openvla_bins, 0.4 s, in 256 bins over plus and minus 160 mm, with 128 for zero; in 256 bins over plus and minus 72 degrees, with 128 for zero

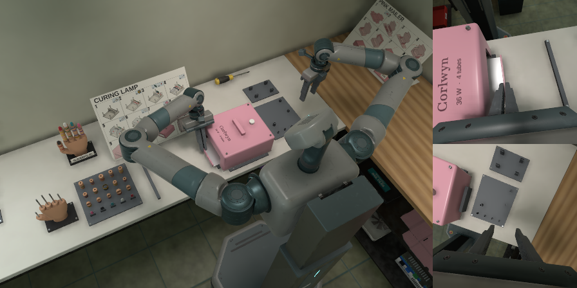R 406 -220 1724, -4 57 82, 76 -51 39, 60. L -59 17 1730, 13 80 58, -89 36 -29, 4. Base. Camera 1464, 4 -57 -82

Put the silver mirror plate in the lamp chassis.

128 128 128 128 128 128 119 128 128 128 128 127 128 28 128 128 128
